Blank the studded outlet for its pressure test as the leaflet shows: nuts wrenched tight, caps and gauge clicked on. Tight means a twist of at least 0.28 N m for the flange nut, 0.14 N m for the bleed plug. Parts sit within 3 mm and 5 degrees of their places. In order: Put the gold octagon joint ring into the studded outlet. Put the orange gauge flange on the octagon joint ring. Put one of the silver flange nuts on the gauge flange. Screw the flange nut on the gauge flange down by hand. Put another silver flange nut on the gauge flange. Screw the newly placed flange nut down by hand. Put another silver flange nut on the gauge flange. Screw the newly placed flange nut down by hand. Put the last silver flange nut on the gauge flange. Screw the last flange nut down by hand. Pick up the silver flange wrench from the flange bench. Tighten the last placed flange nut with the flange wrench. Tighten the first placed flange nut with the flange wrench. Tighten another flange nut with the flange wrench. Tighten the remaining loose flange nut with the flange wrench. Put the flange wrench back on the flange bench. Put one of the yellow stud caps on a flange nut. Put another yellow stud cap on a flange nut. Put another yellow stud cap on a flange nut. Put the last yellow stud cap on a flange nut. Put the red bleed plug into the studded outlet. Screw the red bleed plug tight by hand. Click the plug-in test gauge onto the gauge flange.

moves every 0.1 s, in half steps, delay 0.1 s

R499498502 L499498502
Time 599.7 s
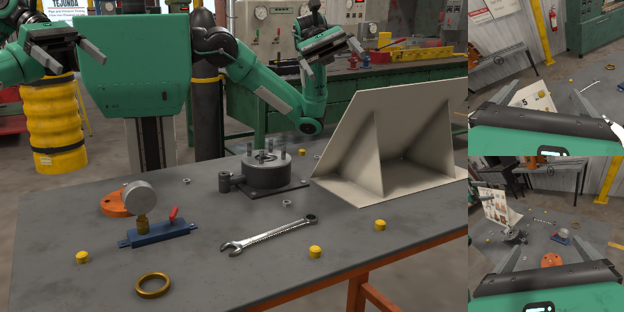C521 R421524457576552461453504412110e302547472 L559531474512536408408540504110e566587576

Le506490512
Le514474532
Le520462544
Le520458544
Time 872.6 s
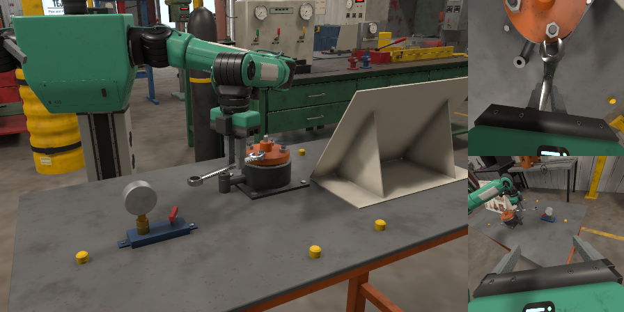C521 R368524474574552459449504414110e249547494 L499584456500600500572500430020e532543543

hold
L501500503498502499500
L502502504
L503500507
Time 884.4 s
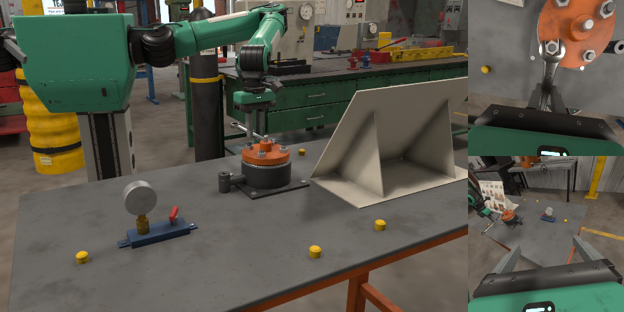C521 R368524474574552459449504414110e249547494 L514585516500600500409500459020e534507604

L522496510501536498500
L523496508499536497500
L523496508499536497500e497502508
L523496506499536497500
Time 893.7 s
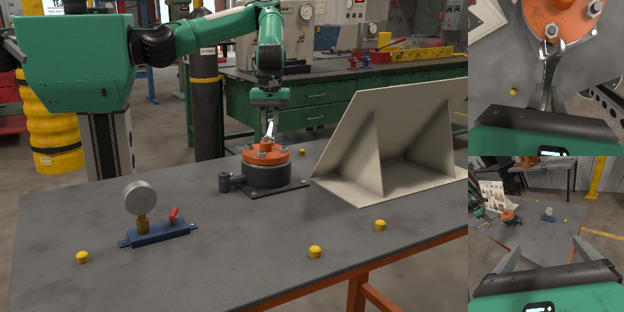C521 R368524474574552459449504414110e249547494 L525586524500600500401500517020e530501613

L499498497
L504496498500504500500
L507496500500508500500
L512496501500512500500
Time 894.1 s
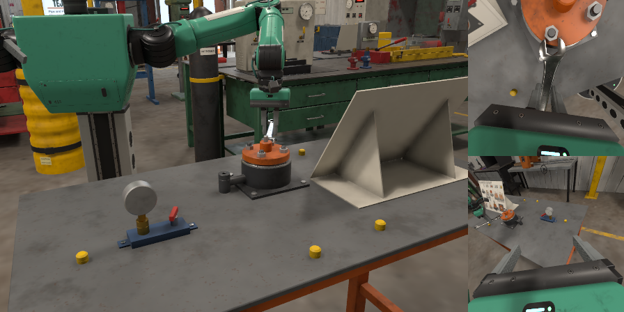C521 R368524474574552459449504414110e249547494 L525586523500600500402500518020e530502612

L516496498500516500500
L517496497500520500500e504512493
L518496495499520497500
L515498496499518497500
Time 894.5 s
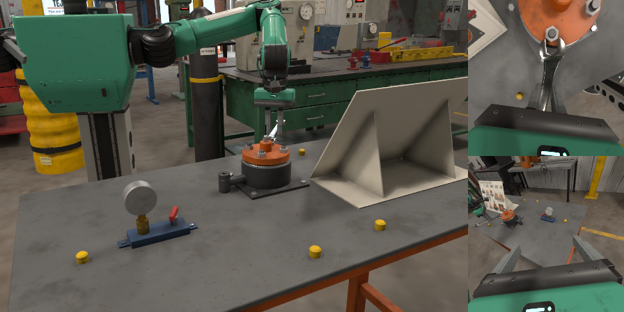C521 R368524474574552459449504414110e249547494 L528586523499600500404499529020e531503612

L515496496500518500500
L511496495500514500500
L506498494499508497500
L501498496
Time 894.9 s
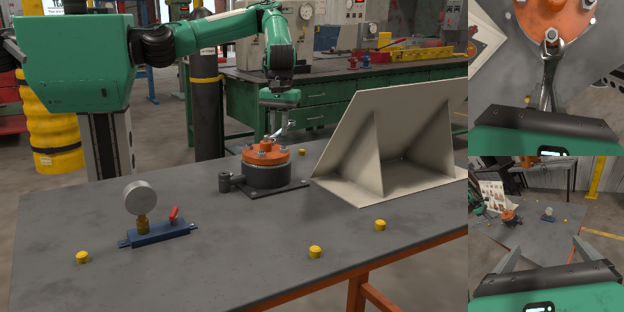C521 R368524474574552459449504414110e249547494 L532586521499600500410499544020e531504611

L498496496500500500500
hold
hold
hold
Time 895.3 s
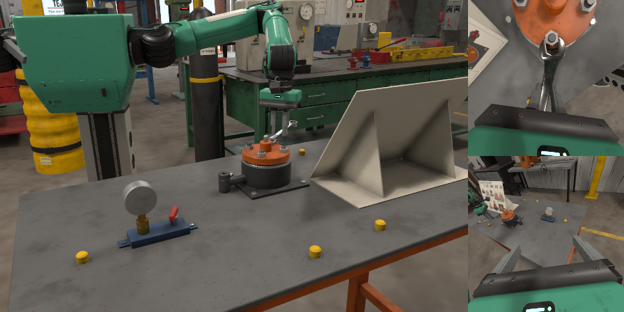C521 R368524474574552459449504414110e249547494 L532586520499600500411499545020e532504610

L497496498
L496496492
L495496489
L495496489
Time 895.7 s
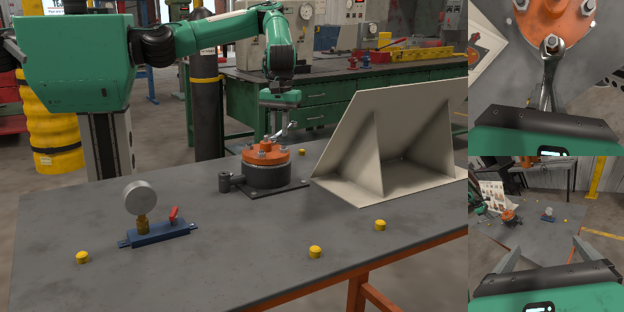C521 R368524474574552459449504414110e249547494 L532586519499600500411499545020e532505609

L496498492
L496498495
L503496495500510500500
L511496495500520500500
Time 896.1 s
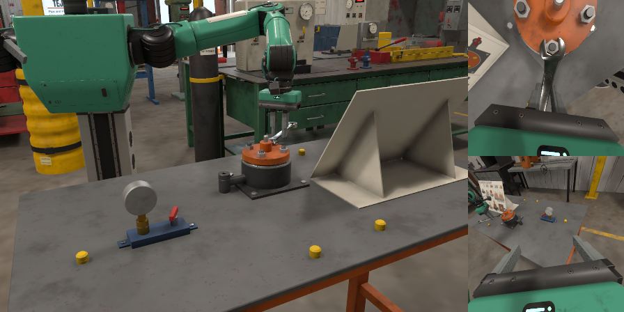C521 R368524474574552459449504414110e249547494 L531586517499600500411499546020e533506607

L511496495498520499500
L513496495499520497500
hold
hold
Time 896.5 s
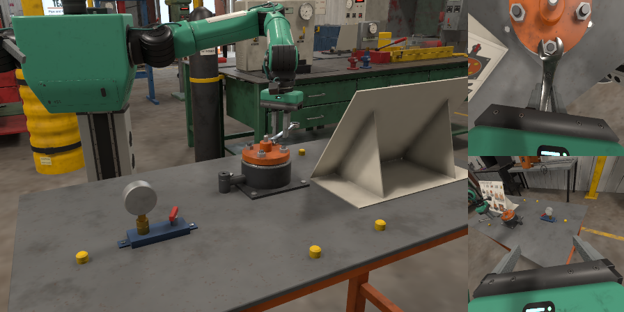C521 R367524474574552458449504414110e249547494 L532586516498600501415498553020e534507606

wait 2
L511496495498512496500
L513496495498516496500
L516496491498520496500
L516496491498522496500
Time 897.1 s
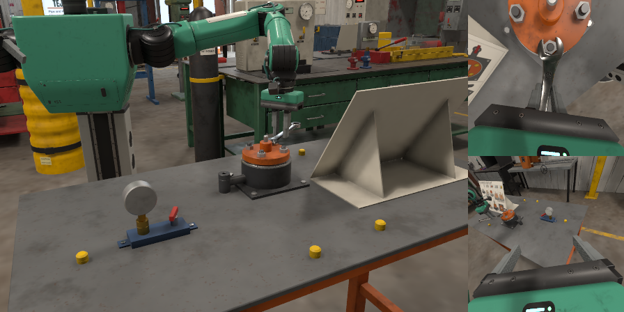C521 R367524474574552459449504414110e249547494 L532586516498600501416498554020e534507606

L516496491498522496500
L517496490498522496500
L517496490498522496500
L517496490498520496500
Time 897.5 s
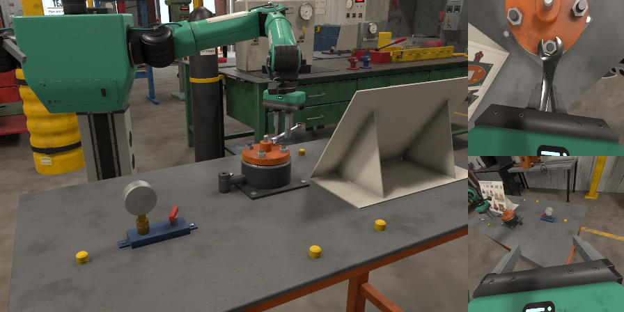C521 R367524474574552459449504414110e249547494 L534586516498600501420498560020e534507605

L517496490498520496500
L517496490498522496500
L516496487498522496500
L516496487498522496500
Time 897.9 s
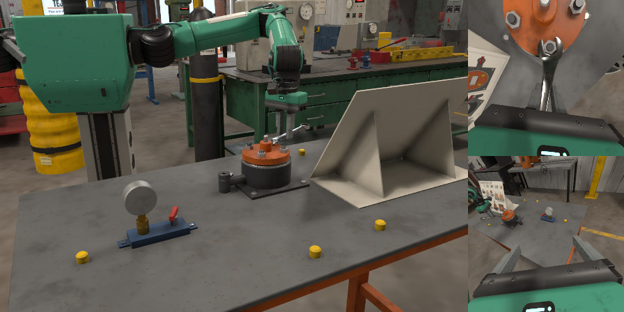C521 R367524474574552459449504414110e249547494 L535586515498600501426498567020e534508604

L499500502500498500500
L498500503
hold
hold
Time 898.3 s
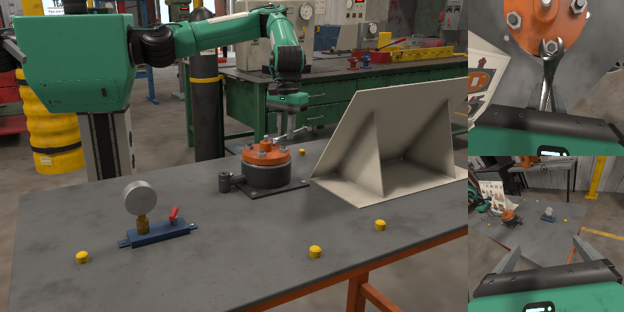C521 R368525473574553459449504414110e249547494 L536586514498600501426498567020e534508604

hold
hold
L497496508500496500500
L497496515500492500500
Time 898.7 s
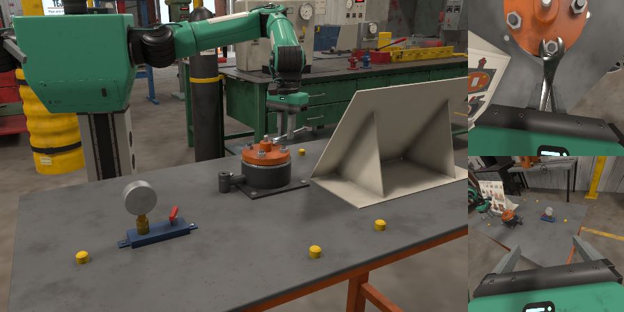C521 R368524474574552459449504414110e249547494 L536586514498600501426498567020e534508604

L503496528
L508492532
L507478529
L503458517
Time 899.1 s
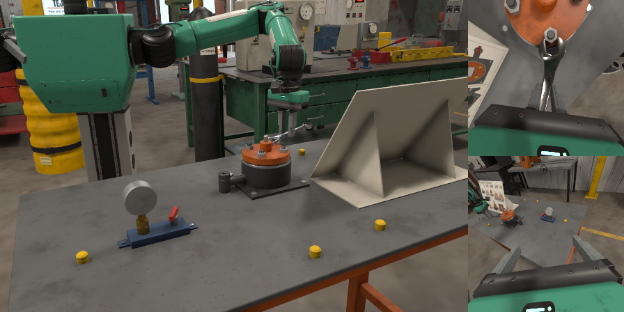C521 R368524474574552459449504414110e249547494 L537585519498600501423498564020e533505608

L500430500
L493412481498500499500
L484412448499502497500e519530465
L476426417499504497500e534552424
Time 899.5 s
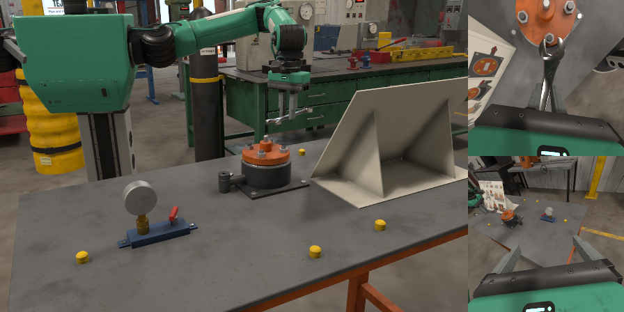C521 R368524474574552459449504414110e249547494 L537570517499600501424499564020e531503610

L473448393498508499500e539570391
L468468382498512499500
L466482378498516499500
L466486378500516500500
